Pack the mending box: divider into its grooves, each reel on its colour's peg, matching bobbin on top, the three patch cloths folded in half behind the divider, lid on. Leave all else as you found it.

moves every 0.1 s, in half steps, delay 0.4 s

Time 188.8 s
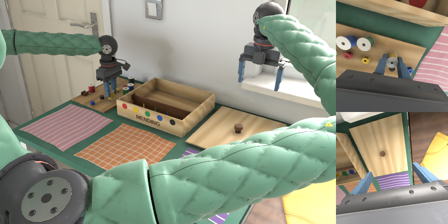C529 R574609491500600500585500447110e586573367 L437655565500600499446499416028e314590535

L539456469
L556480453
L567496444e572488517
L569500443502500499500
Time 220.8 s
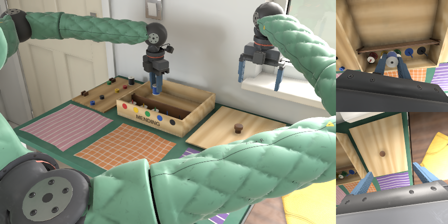C529 R574609491500600500585500447110e586572367 L489636534500600500561500421029e360574539

L509532481
L500530496
L497522499
hold
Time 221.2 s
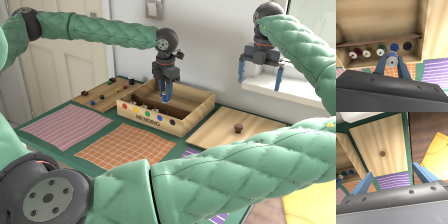C529 R574609491500600500585500447110e586572368 L498637520500600501561501421029e370573537

L497504499
hold
hold
L496504500
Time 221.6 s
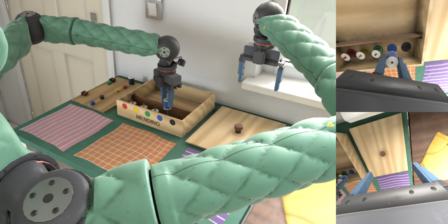C529 R574609491500600500585500447110e586572368 L499643519500600500561500421029e372576538

L496508500
L496512500
L496514500
L497516499
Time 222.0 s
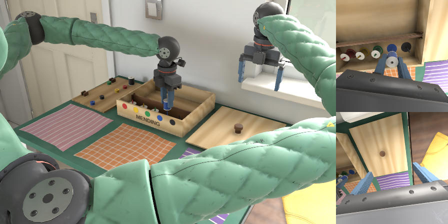C529 R574609491500600500585500447110e586572368 L499643519500600500561500421029e373576538

L498516501
L498518501e527508497
L497524499
L497526499
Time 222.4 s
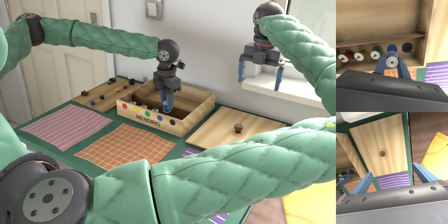C529 R574609491500600500585500447110e586572368 L499646519500600500561500421029e372577538

L497530499
L497528499
L497528499
L497524499
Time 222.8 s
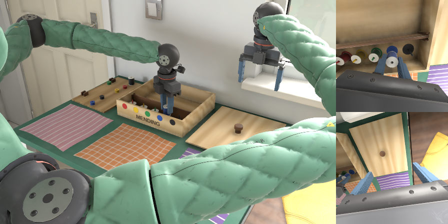C529 R574609491500600500585500447110e586572368 L499650519500600500561500421029e373579538

L497518499
L497508499
hold
hold
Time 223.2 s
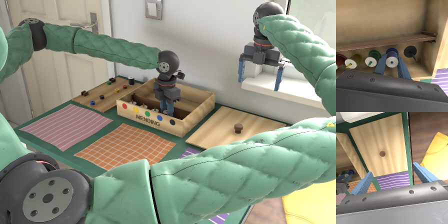C529 R574609491500600500585500447110e586572368 L499656519500600500561500421029e373582538

L498500501500500500510
L498500501500500500509
hold
hold
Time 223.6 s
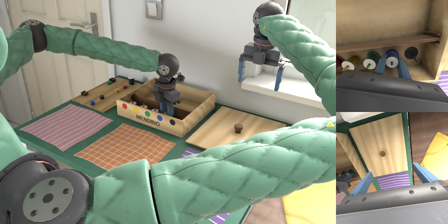C529 R574609491500600500585500447110e586572368 L499658519500600500561500421029e373584539

hold
hold
hold
hold
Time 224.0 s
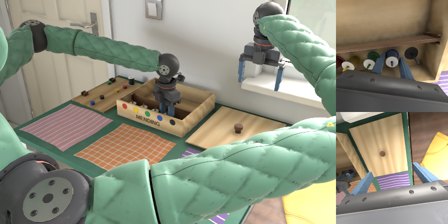C529 R574609491500600500585500447110e586572368 L499658519500600500561500421038e374584539

L497490499
L497480499
L497462499e517480495
L496448502e515470494
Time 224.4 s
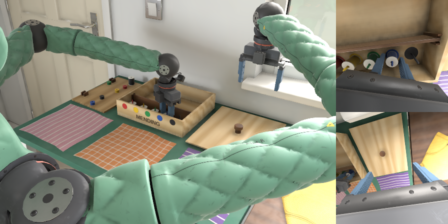C529 R574609491500600500585500447110e586572368 L499658519500600500561500421038e374584539

L492434512500498500500
L483438527500496500500
L471456551500494500500
L460480571500492500500
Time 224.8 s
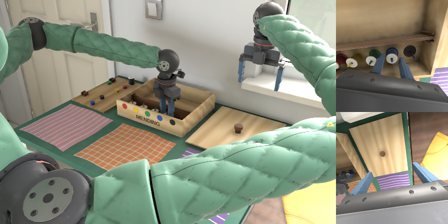C529 R574609491500600500585500447110e586572368 L499653519500600500561500421038e373582538

L455496579500490500500e477506503
L454498582500490500503e477508503
L456498581500490500500e479508502
L455500584500490500500e486506502
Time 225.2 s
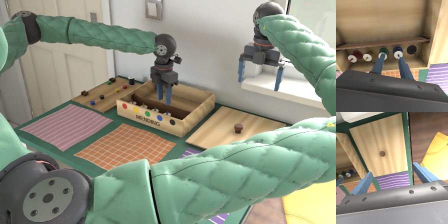C529 R574609491500600500585500447110e586572368 L495642526500600500564500423038e369576538

L455500584500490500500
L454500582502492499500
L453500585502492499500
L455500584500490500500e496510502
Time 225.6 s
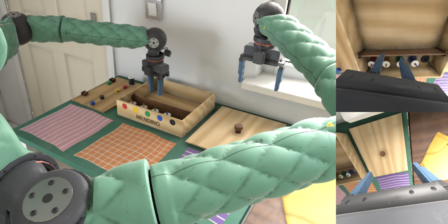C529 R574609491500600500585500447110e586572368 L486642544500600500569500428041e359577539

L457500583500490500500e500502500
L454500582500490500500
L453500585500490500500
L454500582502490499500
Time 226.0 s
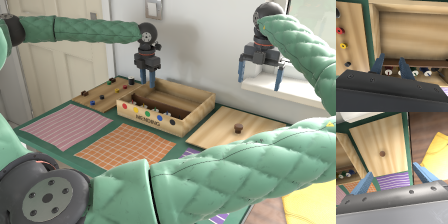C529 R574609491500600500585500447110e586572368 L477642562500600500574500432041e351579539

L454500582502490499500
L453500585500490500503e516506502
L455500584500490500500e520504502
L458502581502492499500e523508503
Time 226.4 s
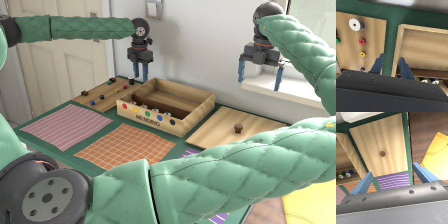C529 R574609491500600500585500447110e586572368 L468642580500600499578500438041e347580539

L463518567502492499500e523516503
L470534552e526522504
L484542528501496502500e527520502
L492546512
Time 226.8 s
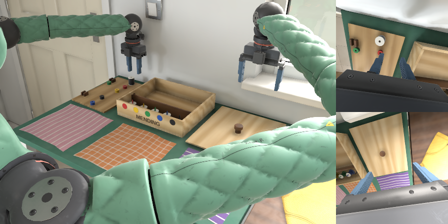C529 R574609491500600500585500447110e586572367 L459642597500600499583499444044e345581540

L496548502
L496548500502500499500
L496536500
L497524499
